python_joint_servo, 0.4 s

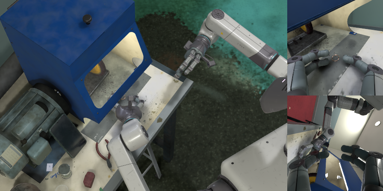R joints 54 14 -28 64 124 -99 -105, 585 -12 134, -47 88 8, -32 -26 91, 27, tips 0 -22 130, 12 21 131, -12 22 131. L joints 11 11 -2 102 -149 36 -126, 678 173 14, 87 -27 -41, -39 -89 -25, 30, tips 0 26 130, 12 -21 131, -12 -21 131. Torso joints 188. Camera -129 520 1541, 44 -23 -87, -52 -86 -3
right.servo_j([0.942, 0.240, -0.488, 1.114, 2.171, -1.732, -1.829])
right.gripper.move(0.027)
right.move_thumb(0.000, -0.022, 0.130)
right.move_index(0.012, 0.021, 0.131)
right.move_middle(-0.012, 0.022, 0.131)
left.servo_j([0.191, 0.194, -0.039, 1.783, -2.608, 0.637, -2.207])
left.gripper.move(0.030)
left.move_thumb(0.000, 0.026, 0.130)
left.move_index(0.012, -0.021, 0.131)
left.move_middle(-0.012, -0.021, 0.131)
torso.move(0.188)

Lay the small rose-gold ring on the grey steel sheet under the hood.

right.servo_j([0.941, 0.240, -0.487, 1.116, 2.172, -1.731, -1.828])
right.move_thumb(0.000, -0.023, 0.129)
left.servo_j([0.150, 0.199, -0.023, 1.843, -2.610, 0.657, -2.203])
left.gripper.move(0.032)
left.move_thumb(0.000, 0.028, 0.130)
left.move_middle(-0.012, -0.022, 0.131)
